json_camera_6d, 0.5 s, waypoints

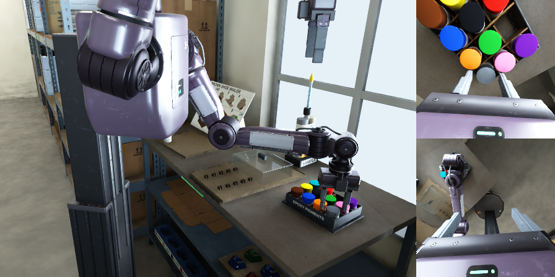R 242 -192 722, -2 94 35, -16 34 -93, 110. L 395 213 992, -2 94 35, 98 8 -16, 56. Base. Camera 608, 1 -94 -35
{"right": {"position": [0.242, -0.192, 0.722], "rotation": [0.986, 0.072, -0.147, -0.163, 0.339, -0.926], "gripper": 0.110}, "left": {"position": [0.395, 0.213, 0.992], "rotation": [0.181, -0.344, 0.922, 0.983, 0.081, -0.162], "gripper": 0.056}, "base": [0.000, 0.000, 0.000]}

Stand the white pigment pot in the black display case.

{"right": {"position": [0.242, -0.193, 0.722], "rotation": [0.986, 0.073, -0.147, -0.163, 0.339, -0.926], "gripper": 0.110}, "left": {"position": [0.344, 0.163, 1.038], "rotation": [0.043, -0.349, 0.936, 0.999, 0.032, -0.034], "gripper": 0.056}, "base": [0.000, 0.000, 0.000]}
